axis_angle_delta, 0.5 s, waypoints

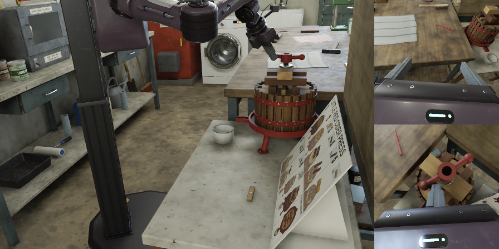R 562 -215 340, 53 14 -84, 26 -97 0, 0. L 482 370 379, 63 -53 -57, -64 -77 0, 110. Base. Camera 27 -1342 624, 16 90 -40, 98 -20 -7

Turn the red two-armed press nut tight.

right position: 7.6 1.9 0.0; rotation: 0.04 0.66 0.75 0.2
left position: 0.1 0.1 -0.1
base: 0.0 0.0 0.0
